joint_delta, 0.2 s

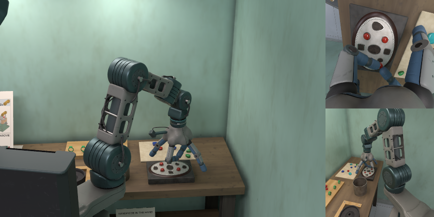R joints 33 0 14 116 0 50 -13, 484 -281 42, 0 0 -100, 93 -36 0, 6, tips 0 -12 127, 110 0 149, 0 13 127, -109 0 149. Torso joints 501. Base. Camera -1012 -436 951, 90 13 -42, 14 -99 1

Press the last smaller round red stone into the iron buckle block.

R500500513507500480500494t500505496i496500502m500492494r503500502 B500500500
